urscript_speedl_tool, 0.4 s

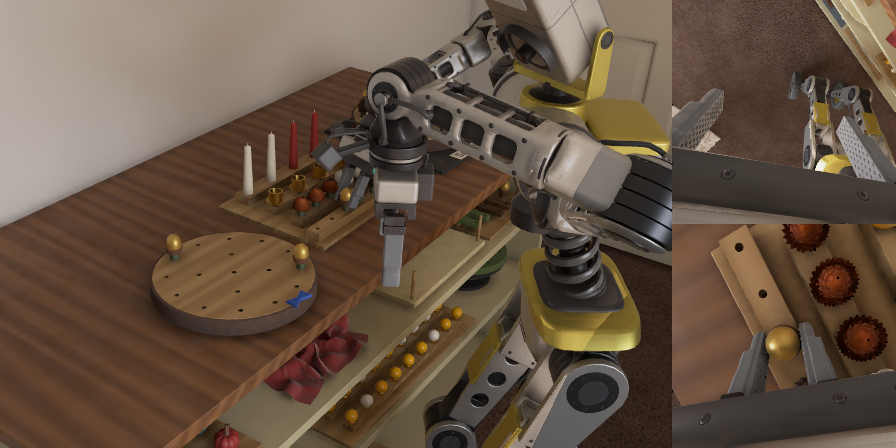R 53 860 1650, -32 91 -27, -64 0 76, 30. L 85 558 938, 0 100 0, 2 0 100, 110. Base. Camera 914, 2 49 87, 100 -3 0

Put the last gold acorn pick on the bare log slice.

speedl(in_tool([0.027, -0.002, -0.051, 0.00, 0.00, 0.00]), a=5) # right
rq_move(255) # right
speedl(in_tool([0.000, 0.000, 0.000, 0.00, 0.00, 0.00]), a=5) # left
rq_move(0) # left
set_base([0.000, 0.000, 0.000])
